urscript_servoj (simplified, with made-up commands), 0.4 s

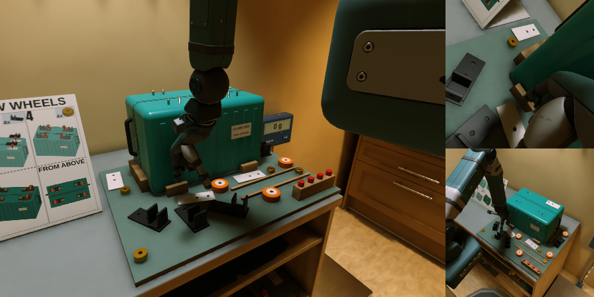R joints -5 61 114 -15 1, 491 57 86, -29 -2 -96, 95 8 -29, 71, tips 15 -11 123, 16 105 124, 6 43 74. Torso joints 853. Base. Camera 57 334 399, 69 -60 -41, -65 -76 1
servoj([-0.0946, 1.0641, 1.9847, -0.2604, 0.0131])
rq_move(67)
set_thumb([0.015, -0.011, 0.123])
set_index([0.016, 0.105, 0.124])
set_middle([0.006, 0.043, 0.074])
set_torso([0.853])
set_base([0.000, 0.000, 0.0000])

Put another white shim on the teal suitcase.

servoj([-0.0442, 1.0829, 2.1032, -0.5410, 0.2145])
rq_move(152)
set_thumb([0.015, 0.012, 0.112])
set_index([0.015, 0.085, 0.117])
set_base([0.000, 0.000, 0.0001])
